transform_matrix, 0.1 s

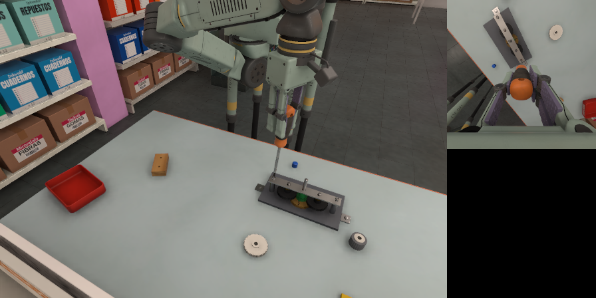R 553 280 219, 1 1 -100, 93 -36 0, 30. Base. Camera 1002 440 520, -64 -45 -63, -57 82 0
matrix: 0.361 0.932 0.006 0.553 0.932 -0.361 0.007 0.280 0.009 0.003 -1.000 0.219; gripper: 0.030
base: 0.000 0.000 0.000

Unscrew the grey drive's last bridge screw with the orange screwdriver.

matrix: 0.793 0.609 0.008 0.554 0.609 -0.793 0.002 0.279 0.008 0.004 -1.000 0.219; gripper: 0.000
